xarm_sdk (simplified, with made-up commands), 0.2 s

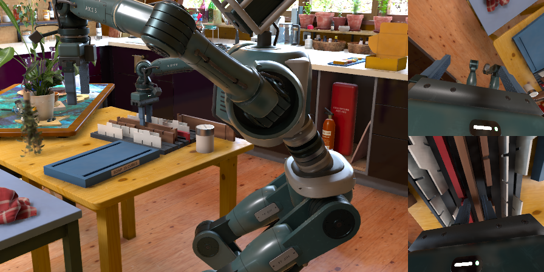R 422 -523 67, 0 1 -100, 57 82 1, 27. L 482 195 330, 0 0 -100, 0 -100 0, 110. Base. Camera 184 1298 564, 0 -96 -29, -100 0 0
right.set_servo_cartesian([422.1, -523.1, 67.2, 179.6, 0.0, 145.1])
right.set_gripper_position(211)
left.set_servo_cartesian([482.4, 195.4, 330.0, -180.0, 0.0, 0.0])
left.set_gripper_position(850)
base.move(0.0, 0.0, 0.0)

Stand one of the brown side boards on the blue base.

right.set_servo_cartesian([422.0, -523.0, 56.2, 179.6, 0.0, 145.2])
left.set_servo_cartesian([482.3, 195.5, 330.1, -180.0, 0.0, 0.0])
base.move(-0.2, 0.0, 0.0)
